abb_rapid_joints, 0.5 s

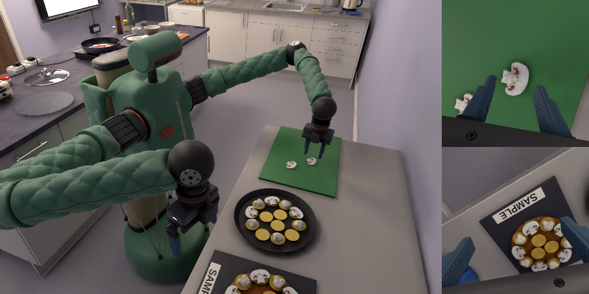R joints 136 71 -113 107 -70 105 -139, 643 -492 223, 0 0 -100, 8 100 0, 110. L joints 114 47 -108 111 105 -84 -28, 721 199 54, 0 0 -100, 100 4 0, 48. Torso joints 485. Camera 920 -825 775, -44 69 -58, 84 54 1
T_ROB_R: MoveAbsJ [135.8,71.0,-113.2,107.3,-70.4,105.1,-139.2], vmax, fine, tool0;
T_ROB_R: g_MoveTo 110.0;
T_ROB_L: MoveAbsJ [114.5,47.1,-108.3,110.7,105.1,-84.3,-27.7], vmax, fine, tool0;
T_ROB_L: g_MoveTo 48.0;
Set_torso [484.8];

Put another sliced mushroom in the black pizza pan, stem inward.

T_ROB_L: MoveAbsJ [112.3,47.2,-108.8,111.3,103.0,-82.6,-27.0], vmax, fine, tool0;
